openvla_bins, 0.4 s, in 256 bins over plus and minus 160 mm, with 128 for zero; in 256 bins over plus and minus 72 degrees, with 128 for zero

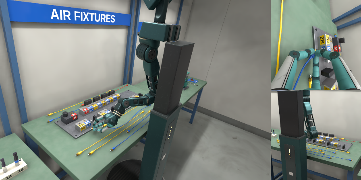R -259 238 1067, -89 44 13, -29 -76 58, 5, tips 0 -13 152, 4 2 148, -13 7 152. Base. Camera 730, 12 -90 -41

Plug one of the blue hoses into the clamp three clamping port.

128 122 125 128 128 128 0 128 126 128 129 128 128 126 129 129 128 128 128
